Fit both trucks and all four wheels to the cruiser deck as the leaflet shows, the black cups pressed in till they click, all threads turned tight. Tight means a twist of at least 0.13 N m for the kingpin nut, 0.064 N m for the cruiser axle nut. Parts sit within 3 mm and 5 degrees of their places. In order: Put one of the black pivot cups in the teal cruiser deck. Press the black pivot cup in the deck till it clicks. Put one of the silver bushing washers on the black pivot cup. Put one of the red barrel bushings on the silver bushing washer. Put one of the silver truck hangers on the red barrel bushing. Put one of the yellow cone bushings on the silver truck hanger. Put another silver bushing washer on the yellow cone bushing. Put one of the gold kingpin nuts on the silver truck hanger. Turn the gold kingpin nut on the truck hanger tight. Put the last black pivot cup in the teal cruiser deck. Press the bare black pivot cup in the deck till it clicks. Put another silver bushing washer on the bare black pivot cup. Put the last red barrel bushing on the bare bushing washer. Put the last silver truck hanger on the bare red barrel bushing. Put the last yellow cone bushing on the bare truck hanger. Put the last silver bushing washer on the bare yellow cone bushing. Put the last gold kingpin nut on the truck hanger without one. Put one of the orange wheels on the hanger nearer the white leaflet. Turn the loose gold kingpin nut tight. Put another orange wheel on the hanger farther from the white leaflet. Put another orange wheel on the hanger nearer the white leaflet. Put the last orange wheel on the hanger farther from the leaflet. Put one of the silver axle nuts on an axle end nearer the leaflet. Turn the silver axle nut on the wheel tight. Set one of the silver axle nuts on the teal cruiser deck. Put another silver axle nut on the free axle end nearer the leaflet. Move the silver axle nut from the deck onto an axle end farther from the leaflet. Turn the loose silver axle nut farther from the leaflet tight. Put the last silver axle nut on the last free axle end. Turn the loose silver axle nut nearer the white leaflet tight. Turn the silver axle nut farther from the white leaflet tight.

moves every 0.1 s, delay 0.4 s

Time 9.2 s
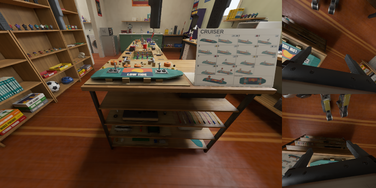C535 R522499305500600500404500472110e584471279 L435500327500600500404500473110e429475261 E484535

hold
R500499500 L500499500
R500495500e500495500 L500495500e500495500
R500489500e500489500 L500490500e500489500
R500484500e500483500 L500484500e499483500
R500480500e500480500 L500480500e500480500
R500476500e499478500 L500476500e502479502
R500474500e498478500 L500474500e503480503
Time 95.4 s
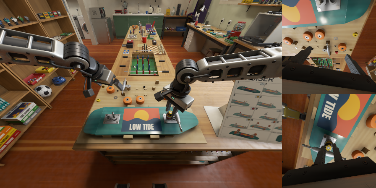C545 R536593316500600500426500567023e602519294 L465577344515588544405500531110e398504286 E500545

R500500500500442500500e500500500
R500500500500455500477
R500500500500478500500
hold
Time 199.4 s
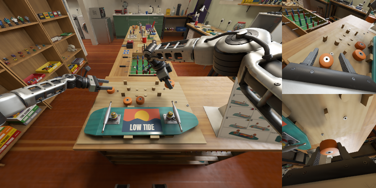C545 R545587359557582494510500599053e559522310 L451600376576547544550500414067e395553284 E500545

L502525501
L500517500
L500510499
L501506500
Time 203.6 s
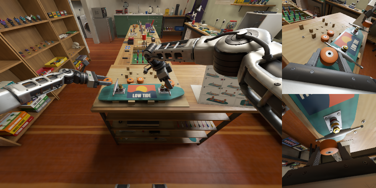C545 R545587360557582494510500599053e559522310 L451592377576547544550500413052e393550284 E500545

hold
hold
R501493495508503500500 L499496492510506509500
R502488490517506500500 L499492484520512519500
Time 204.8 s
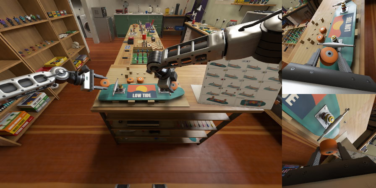C545 R547584351555577531531447579053e574512306 L450589364566559546504559419052e385543275 E500545

R499520489537506525500 L502504472522530532500
R499517494523503517500e499523502 L503505479516524525500
R499512498511501509500e495511503 L502504487509516516500
L501503494504508507500
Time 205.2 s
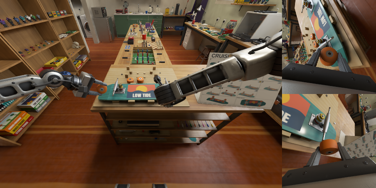C545 R547592342543556571564426519053e585523305 L450589348551572548433568469052e378537266 E500545

hold
hold
R500500500501500500500
hold
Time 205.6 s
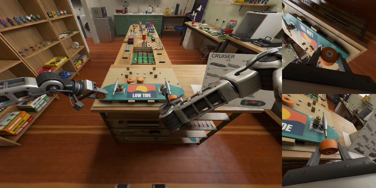C545 R547598340536545582576435502053e584530305 L451591342544576548414550499052e378537264 E500545

R500500500
hold
hold
R500499501
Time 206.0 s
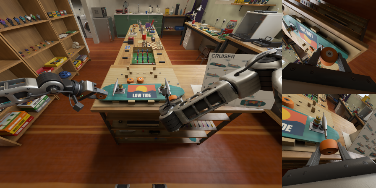C545 R547598340536544582576436501053e584530305 L451591342544576548413550500052e378537264 E500545

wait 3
R498500505500501500500 L511507500
R496500509500502500500 L523514500500499500500
R497500510 L529518499e512508522
R498499508 L526516499
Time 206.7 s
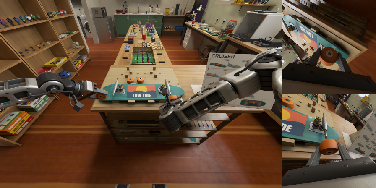C545 R547598340536544582576435501053e584530305 L451591342544576548413550500052e378537264 E500545

L517509501
R499499501 L507504502
L502501502
hold
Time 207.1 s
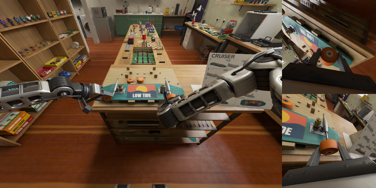C545 R546598343538545581576435500053e583530306 L459596342543576548413550499052e381539270 E500545

hold
hold
R500500502 L500500501
R500501503 L500500502
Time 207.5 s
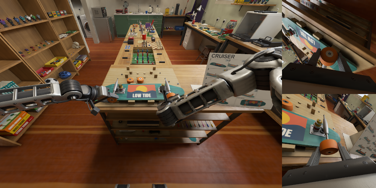C545 R546598345537545581576435500053e583530306 L463599342543576548413550499052e383541274 E500545

R500501503 L500501503
R500501503 L500501503
R500500504 L500500505
R500500505 L500500505
R500499504 L500500504
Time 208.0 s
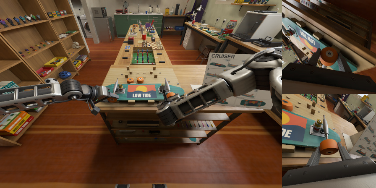C545 R546598345537545581576435500053e583530306 L463599343543576548413550499052e383541274 E500545

hold
hold
hold
R500500507500500500505 L500500506500500500506
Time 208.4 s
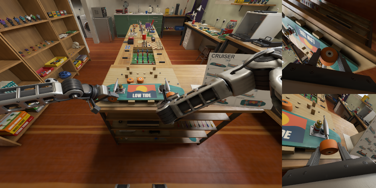C545 R546598347537544581576435500053e583530306 L463599345543576548413550499052e384541275 E500545

R500500513 L500500513
R500500516 L500500517
R499500515 L500500516
R500500511 L501500511
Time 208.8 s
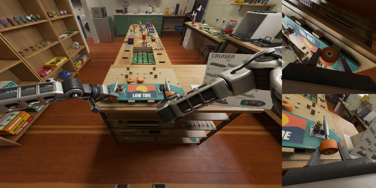C545 R546598348537545581576436500053e583530306 L463599345543576548413550499052e384541275 E500545

R500499505 L501500506
R500499502
R500500501500500500510 L500500501500500500510
R500500501500500500509 L500500501500500500509
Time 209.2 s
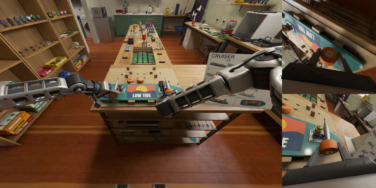C545 R546598354538545581576435500053e582530306 L463599352543576548413550499053e386541279 E500545

L500501501
hold
hold
hold
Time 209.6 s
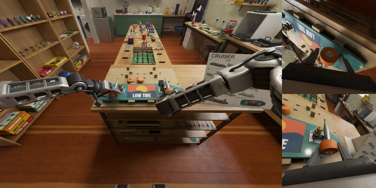C545 R546598355537545581576436500062e582530306 L463599353543576548413550499062e387541279 E500545

R499499498 L499499499
R496496492 L496492495
R493492485 L492485491
R491489482 L490482489
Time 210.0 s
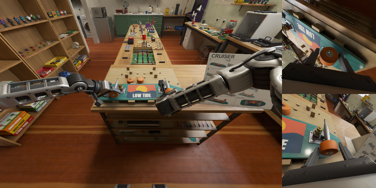C545 R546598355537545581576436500062e582530306 L463599353543576548413550499062e387541280 E500545

R492488482 L491481490
R495480489e498486500 L494476494
R498471497 L498472498
R500466500 L500480500
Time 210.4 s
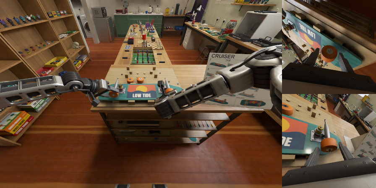C545 R543595350537545581577436500062e582529306 L461594350543576548413550499062e384539276 E500545

R501468500
R500480501
hold
R500500500
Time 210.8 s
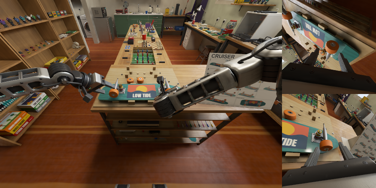C545 R542584347537545581577436501062e583522305 L459584348543576548413550499062e382536273 E500545

hold
hold
hold
B504500500
B513500500
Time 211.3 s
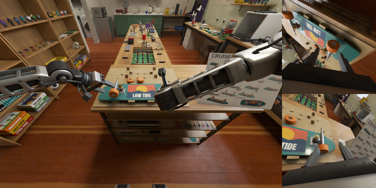C545 R542579347537545581576436500062e584519304 L459584348543576548413550499062e382536273 E500545

B527500500
B540500500
B551500500
B557500500
B560500500
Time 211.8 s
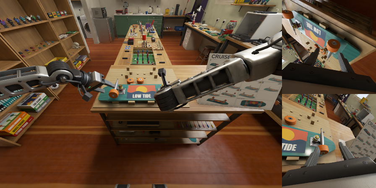C545 R542578347537545581576436500062e584519305 L459584348543576548413550499062e382536274 E500545

B560500500
B557500500
B550500500
B539500500
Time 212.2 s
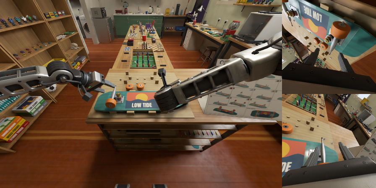C545 R542579347537545581576436500062e584519304 L459584348543576548413550499062e382536273 E500545

B526500500
B512500501
hold
hold
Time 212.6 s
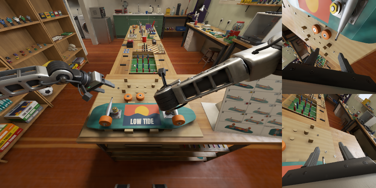C545 R542579347537545581576436501062e584519304 L459584348543576548413550499062e382535273 E500545

hold
hold
hold
hold
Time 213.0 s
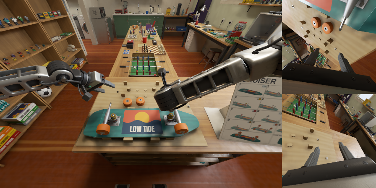C545 R542579347537545581576436500062e584519304 L459584348543576548413550499062e382536273 E500545

R491502502493492502506
R481505504486484504500
R474509504482477506500
R470513504480471508500
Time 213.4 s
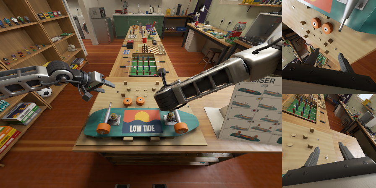C545 R542579347537545581576436500062e584519304 L459584348543576548413550499062e382536273 E500545

R469514504480468509500e525494485
R469515503481468510500
R470515501483468510500
R472514500485468511500
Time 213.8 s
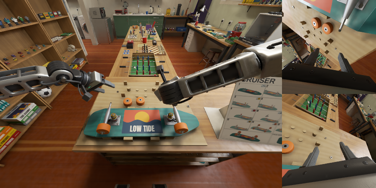C545 R535581348518560578577442527068e590516301 L459584348543576548413550499062e382536273 E500545

R477512500489472511500
R481509501492478510500
R483508501493481509500
R483508501494480509500e504539503
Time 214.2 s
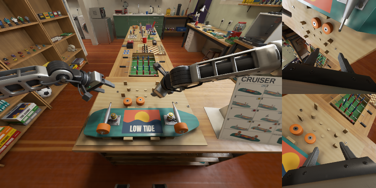C545 R522587349476579556559466573068e597515297 L459584348543576548413550499062e382536273 E500545

R483510499494478511500e505560501 Le500499500
R484511498494476513500e496563501
R482511499494475515500e483554504
R480512498494473517500
